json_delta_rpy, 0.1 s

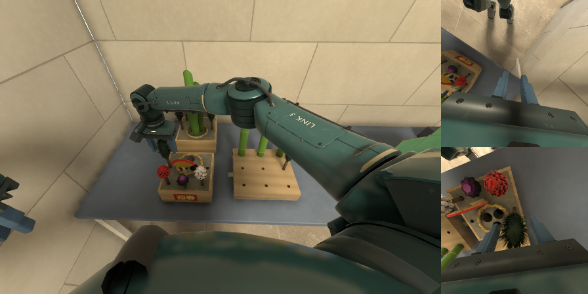R 570 8 194, 0 0 -100, 46 89 0, 66. L 320 259 345, 0 0 -100, 1 100 0, 24. Base. Head -22 46. Camera 104 -30 637, 64 -26 -72, -38 -93 0

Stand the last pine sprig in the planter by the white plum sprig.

{"right": {"position": {"x": 0.0, "y": -0.1, "z": 3.0}}}
